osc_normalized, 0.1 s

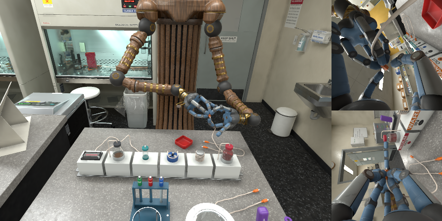R 597 170 236, 72 66 -23, -62 45 -64, 6, tips 0 -13 179, 13 0 179, 1 13 180, -13 0 179. L 623 177 230, 11 -99 11, -19 -13 -97, 35, tips 0 27 163, 145 0 158, 0 -27 163, -146 0 158. Base. Camera 1657 -65 812, -88 -2 -47, -3 100 2

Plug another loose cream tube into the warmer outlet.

[-0.001, -0.003, 0.002, 0.000, 0.000, 0.000, 1.00, 0.000, 0.000, 0.000, 0.000, 0.000, 0.000, 0.000, 0.000, 0.000, 0.000, 0.000, 0.000, -0.007, 0.090, -0.012, 0.000, 0.000, 0.000, 0.64, 0.000, 0.000, 0.000, 0.000, 0.000, 0.000, 0.000, 0.000, 0.000, 0.000, 0.000, 0.000, 0.000, 0.000, 0.000]
